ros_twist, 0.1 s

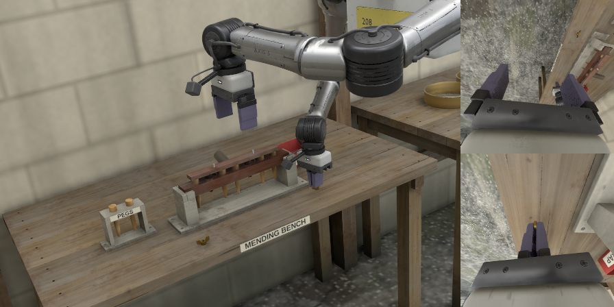R 150 -248 54, 0 0 -100, 20 -98 0, 3. L 527 0 437, 0 0 -100, 0 -100 0, 94. Base. Camera 1082 1049 862, -41 -82 -39, -86 49 -13

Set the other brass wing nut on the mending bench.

right_twist: {linear: {x: -0.002, y: 0.000, z: -0.064}, angular: {x: 0.00, y: 0.01, z: -0.31}}
right_gripper: {position: 0.000}
left_twist: {linear: {x: 0.000, y: 0.000, z: 0.000}, angular: {x: 0.00, y: 0.00, z: 0.00}}
left_gripper: {position: 0.094}
cmd_vel: {linear: {x: 0.000, y: 0.000}, angular: {z: 0.00}}
